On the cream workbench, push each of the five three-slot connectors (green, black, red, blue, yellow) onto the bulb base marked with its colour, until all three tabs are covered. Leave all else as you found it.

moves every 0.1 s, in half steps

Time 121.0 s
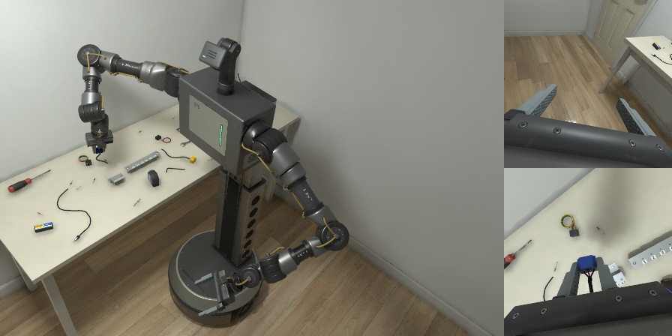C542 R351812600477595521586510550031e355709631 L488820423418555484478497598110e599759457

R437478514480470511500e549522628
R445482511484476509500
R458486507488482508500
R473492504493488505500
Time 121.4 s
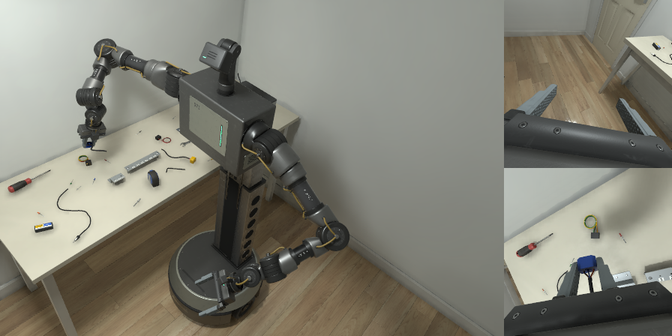C542 R340808602468595505575522563031e364713652 L488820423418555484478497598110e599759457

R486496502495494503500
R494498499
hold
hold
hold
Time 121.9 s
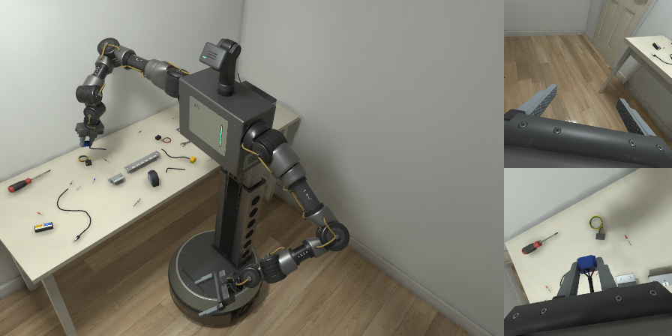C542 R338807603466594502572525564031e366713655 L488820423418555484478497598110e599759457

B495500500
B485500500
B475500500
B465500500
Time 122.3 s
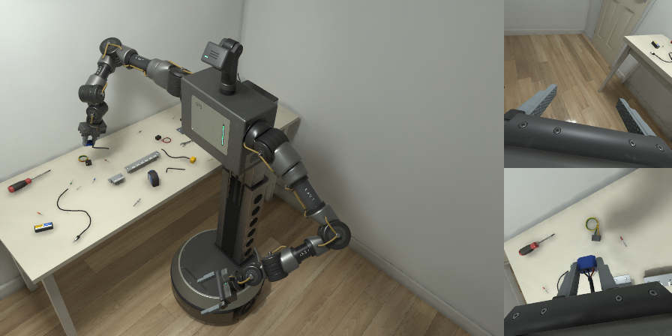C542 R341808606467594503573524564031e370713659 L491821427418556484479496598110e603759461

B456500500
B448500500
B442500500
B438500500
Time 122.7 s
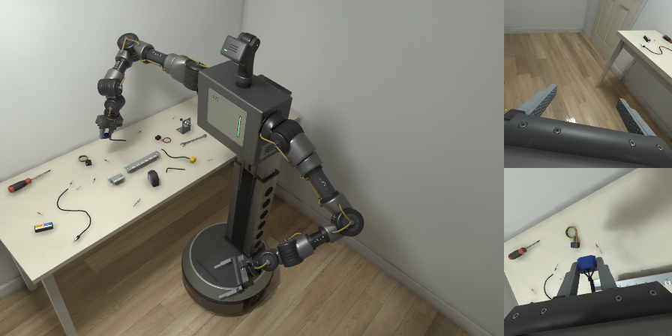C542 R357807623467594502573524564031e385713676 L506820443418556484479496598110e618759476

B436500499
B434500499
R500500500500498500500 B433500498
B434500498
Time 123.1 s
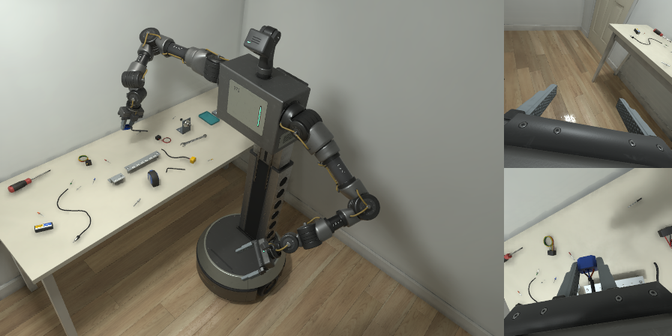C542 R377807644467594502573524564031e406713697 L526820464418555484479497598110e638759497

B440500499
B444500499
B451500499
B458500499
